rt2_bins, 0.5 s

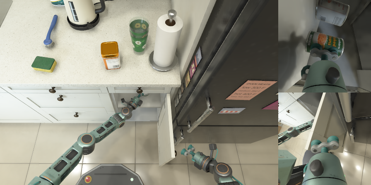R 303 -435 278, 59 57 -57, 45 -82 -35, 40. L 732 -222 55, 83 -55 0, 0 0 100, 0. Camera 164 -201 1178, 45 0 -89, 0 -100 0

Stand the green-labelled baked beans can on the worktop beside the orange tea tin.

0 128 128 128 128 128 128 0 97 135 143 128 128 128 255
